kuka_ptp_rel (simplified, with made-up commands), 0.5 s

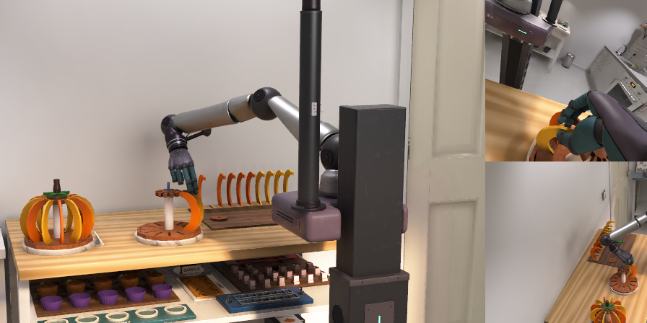R joints -15 71 39 41 -6 110 -121, 490 291 147, -18 -16 -97, -96 24 14, 10, tips 15 34 124, 24 59 126, 7 59 126, -10 40 62, -21 40 56. Torso joints 771. Base. Camera -1805 968 637, 93 -34 -17, -34 -94 0

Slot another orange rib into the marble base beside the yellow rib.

PTP_REL {A1 10.25, A2 -4.23, A3 1.28, A4 0.73, A5 7.29, A6 -10.88, A7 6.95}
GRIP(13.7)
SET_ring({ring_x 0.0, ring_y 0.0, ring_z 2.0})
SET_little({little_x 0.0, little_y -1.0, little_z 1.1})
